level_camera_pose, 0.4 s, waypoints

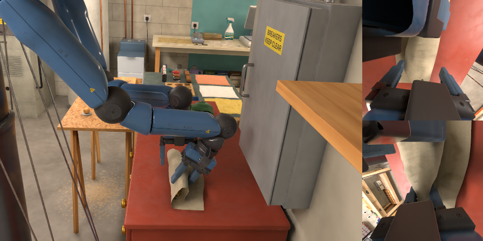R 33 575 848, -51 86 -3, 86 52 5, 33. L 25 563 955, 3 100 0, -100 3 -5, 94. Base. Camera 1530, 2 40 92, 100 -6 0
R508644462449586497586552505033 L506641489503600500400503495094 B500500500

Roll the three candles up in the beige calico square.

L506645489500600500400500495094
